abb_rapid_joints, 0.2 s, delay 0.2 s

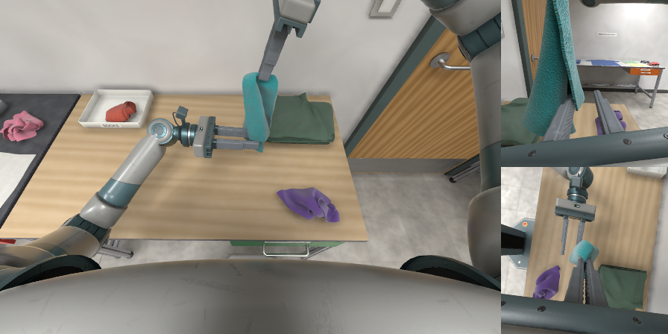R joints 92 27 -69 108 101 -96 -6, 538 -31 1216, 0 26 -97, 100 -1 0, 4. L joints 19 29 -30 111 105 -57 -51, 491 -10 1031, -1 -99 -11, -98 -1 18, 37. Torso joints 802. Base. Head 0 60. Camera 123 0 1510, 50 0 -87, 0 -100 0
T_ROB_R: MoveAbsJ [92.4,26.8,-68.7,108.4,100.7,-95.7,-5.8], vmax, fine, tool0;
T_ROB_R: g_MoveTo 4.3;
T_ROB_L: MoveAbsJ [19.3,29.0,-30.0,111.3,104.8,-57.4,-50.6], vmax, fine, tool0;
T_ROB_L: g_MoveTo 37.2;
Set_torso [801.9];
Set_base [0.0,0.0,0.0];
Set_head [0.1,59.9];

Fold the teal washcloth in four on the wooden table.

T_ROB_R: MoveAbsJ [92.4,26.8,-68.7,108.4,100.8,-95.7,-6.0], vmax, fine, tool0;
T_ROB_R: g_MoveTo 0.0;
T_ROB_L: MoveAbsJ [19.5,28.8,-30.0,111.1,104.8,-57.5,-50.6], vmax, fine, tool0;
T_ROB_L: g_MoveTo 12.3;
Set_base [-0.1,0.1,0.0];
